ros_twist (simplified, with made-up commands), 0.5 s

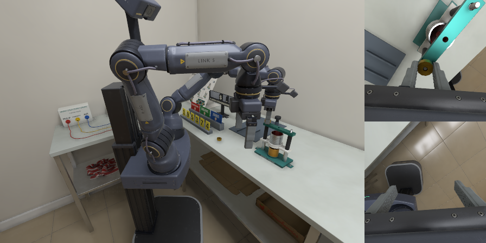R 364 -316 314, 0 0 -100, 0 -100 0, 110. L 579 22 192, 0 0 -100, -43 -91 0, 27. Base. Camera 226 -788 588, -9 90 -43, 100 7 -6

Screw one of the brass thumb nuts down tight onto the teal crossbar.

right_twist: {linear: {x: 0.000, y: 0.000, z: 0.000}, angular: {x: 0.00, y: 0.00, z: 0.00}}
right_gripper: {position: 0.110}
left_twist: {linear: {x: 0.000, y: 0.000, z: -0.001}, angular: {x: 0.00, y: 0.00, z: -2.11}}
left_gripper: {position: 0.024}
cmd_vel: {linear: {x: 0.000, y: 0.000}, angular: {z: 0.000}}
